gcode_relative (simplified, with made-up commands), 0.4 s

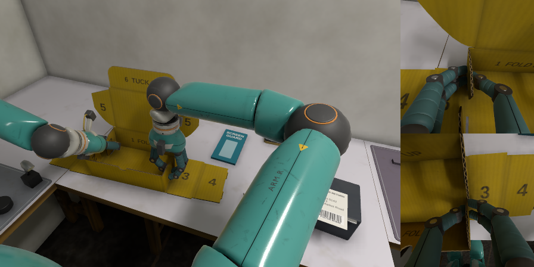R 497 -94 34, 2 1 -100, -9 -100 -1, 0, tips 0 -7 145, 12 7 146, -12 7 145. L 574 109 29, 76 -7 -65, -9 -100 2, 0, tips 0 10 144, 12 -6 146, -12 -5 146. Base. Camera 45 -250 537, 77 13 -62, 18 -98 2

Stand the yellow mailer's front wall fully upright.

T1 G91 G1 X2.4 Y-0.1 Z-4.8 A-0.2 B0.0 C0.2 S0.0
T2 G91 G1 X0.0 Y0.0 Z0.0 A0.0 B0.0 C0.0 S0.3
